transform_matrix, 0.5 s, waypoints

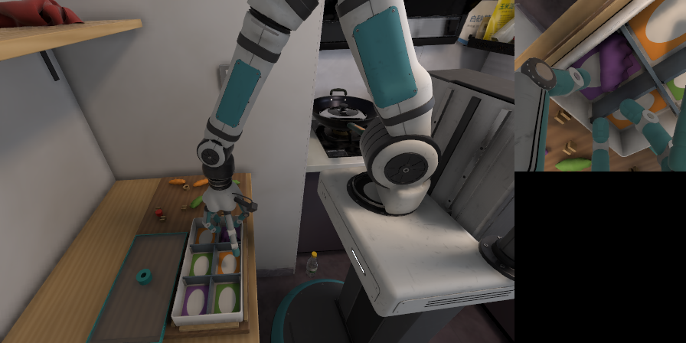R 422 -109 80, 2 0 -100, 100 -9 2, 44, tips 0 -28 146, 105 -34 135, 17 23 146, -19 27 147, -103 -33 138. Base. Camera 366 363 598, -7 -81 -59, -99 11 -3
matrix: 0.086 0.996 0.017 0.422 0.996 -0.086 -0.001 -0.109 0.001 0.017 -1.000 0.080; gripper: 0.044; thumb: 0.000 -0.028 0.146; index: 0.105 -0.034 0.135; middle: 0.017 0.023 0.146; ring: -0.019 0.027 0.147; little: -0.103 -0.033 0.138
base: 0.000 0.000 0.000

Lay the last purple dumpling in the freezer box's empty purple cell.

matrix: 0.592 0.806 0.004 0.436 0.806 -0.592 -0.001 -0.200 0.001 0.004 -1.000 0.085; gripper: 0.046; thumb: 0.000 -0.031 0.147; index: 0.113 -0.037 0.129; middle: 0.018 0.025 0.146; ring: -0.018 0.025 0.146; little: -0.113 -0.037 0.129
